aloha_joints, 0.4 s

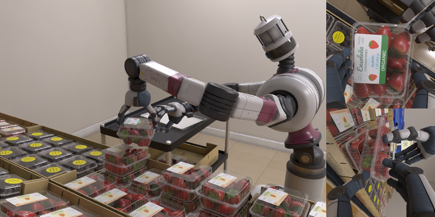R joints 100 -14 94 75 -150 -18 52, 561 408 1011, 27 95 -15, 7 13 99, 37, tips 0 -30 144, 23 13 147, 0 24 147, -23 19 146. L joints 166 70 47 84 -68 -92 37, 575 509 1036, 16 -14 -98, -88 -47 -7, 114, tips 0 67 146, 23 -65 147, 0 -65 147, -23 -65 147. Torso joints 108. Camera -101 1340 1436, 53 -79 -30, -83 -56 -1
[2.898, 1.225, 0.814, 1.464, -1.190, -1.613, 0.649, 0.91, 0.000, 0.067, 0.146, 0.023, -0.065, 0.147, 0.000, -0.065, 0.147, -0.023, -0.065, 0.147, 1.747, -0.241, 1.634, 1.307, -2.623, -0.311, 0.912, 0.29, 0.000, -0.030, 0.144, 0.023, 0.013, 0.147, 0.000, 0.024, 0.147, -0.023, 0.019, 0.146, 0.108]

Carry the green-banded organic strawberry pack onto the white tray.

[2.875, 1.217, 0.848, 1.492, -1.187, -1.604, 0.703, 0.79, 0.000, 0.040, 0.149, 0.023, -0.050, 0.150, 0.000, -0.051, 0.150, -0.023, -0.051, 0.150, 1.753, -0.192, 1.631, 1.355, -2.610, -0.305, 0.910, 0.29, 0.000, -0.031, 0.144, 0.023, 0.005, 0.147, 0.000, 0.024, 0.146, -0.023, 0.020, 0.146, 0.108]
